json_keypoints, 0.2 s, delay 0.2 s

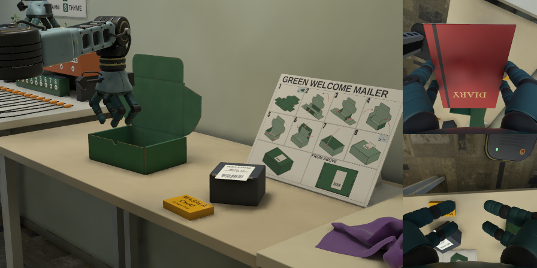R 332 -360 200, 0 0 -100, -9 100 0, 36, tips 19 -26 110, 19 26 110, -19 26 111, -19 -26 110. L 425 361 340, 0 0 -100, 90 44 0, 99, tips 18 57 131, 19 -59 131, -19 -59 131, -19 57 131. Base. Camera -292 -1666 524, 54 81 -23, 83 -55 -1
{"right": {"points": [332.0, -359.9, 319.9, 334.8, -387.7, 199.9, 329.9, -332.1, 199.9], "thumb": [18.6, -26.1, 110.4], "index": [18.6, 25.9, 110.2], "middle": [-18.6, 26.3, 111.0], "ring": [-18.6, -25.9, 110.2]}, "left": {"points": [424.4, 362.0, 460.2, 478.2, 387.7, 340.2, 371.0, 335.2, 340.2], "thumb": [18.3, 57.0, 130.9], "index": [18.6, -58.5, 130.8], "middle": [-18.6, -58.6, 131.3], "ring": [-18.6, 57.4, 131.4]}, "base": [0.0, 0.0, 0.000]}

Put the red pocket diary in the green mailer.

{"right": {"points": [332.8, -360.4, 319.5, 335.5, -388.1, 199.5, 330.7, -332.7, 199.5], "thumb": [18.6, -27.0, 109.8], "index": [18.6, 26.0, 110.1], "middle": [-18.6, 26.4, 111.0], "ring": [-18.6, -26.4, 110.1]}, "left": {"points": [425.3, 361.3, 460.6, 472.4, 383.9, 340.6, 378.5, 337.9, 340.7], "thumb": [18.3, 37.2, 133.1], "index": [18.6, -27.6, 132.9], "middle": [-18.6, -30.2, 134.1], "ring": [-18.6, 30.1, 133.9]}, "base": [89.6, 6.4, -0.151]}
